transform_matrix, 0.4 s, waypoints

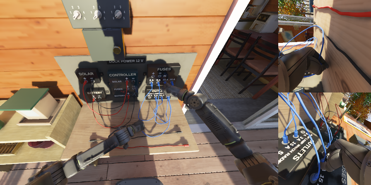R 593 -201 226, 97 0 -24, 0 100 0, 12, tips 13 22 104, 12 57 105, 5 37 62, -9 34 56, -18 33 50. L 458 -18 11, 69 8 -72, -11 99 0, 0, tips 7 -44 99, 15 -37 100, 5 -38 53, -9 -36 47, -18 -35 43. Base. Camera 134 -6 654, 70 -4 -71, -6 -100 0
right matrix: -0.240 0.000 0.971 0.593 0.001 1.000 0.000 -0.201 -0.971 0.001 -0.240 0.226; gripper: 0.012; thumb: 0.013 0.022 0.104; index: 0.012 0.057 0.105; middle: 0.005 0.037 0.062; ring: -0.009 0.034 0.056; little: -0.018 0.033 0.050
left matrix: -0.712 -0.110 0.694 0.458 -0.077 0.994 0.079 -0.018 -0.698 0.003 -0.716 0.011; gripper: 0.000; thumb: 0.007 -0.044 0.099; index: 0.015 -0.037 0.100; middle: 0.005 -0.038 0.053; ring: -0.009 -0.036 0.047; little: -0.018 -0.035 0.043
base: 0.000 0.000 0.000

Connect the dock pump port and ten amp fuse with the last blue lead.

right thumb: 0.013 0.021 0.105; ring: -0.009 0.033 0.056
left matrix: -0.715 -0.075 0.695 0.447 -0.052 0.997 0.055 -0.054 -0.697 0.003 -0.717 0.055; thumb: 0.014 -0.045 0.099; middle: 0.005 -0.038 0.052; ring: -0.009 -0.037 0.047
